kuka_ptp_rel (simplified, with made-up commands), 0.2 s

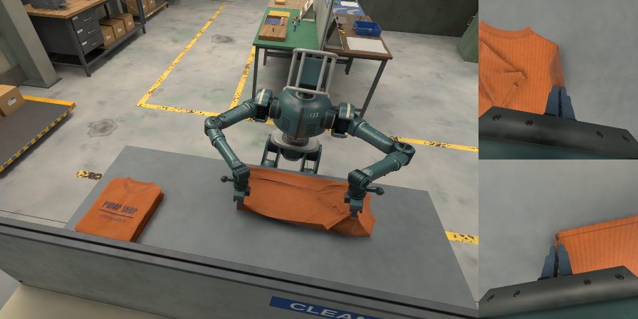R joints 90 37 -99 85 -89 81 -48, 523 -190 871, 0 1 -100, -99 -11 0, 4. L joints 98 50 -92 93 -95 102 -50, 497 313 971, 0 24 -97, 100 -3 0, 3. Torso joints 351. Base. Camera 1262 -5 1906, -69 -19 -70, -29 96 3

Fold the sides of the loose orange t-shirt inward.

R: PTP_REL {A1 0.41, A2 0.74, A3 0.13, A4 1.55, A5 0.04, A6 0.37, A7 0.79}
R: GRIP(0.4)
L: PTP_REL {A1 0.98, A2 0.96, A3 0.53, A4 2.59, A5 1.17, A6 2.24, A7 3.21}
L: GRIP(0.0)
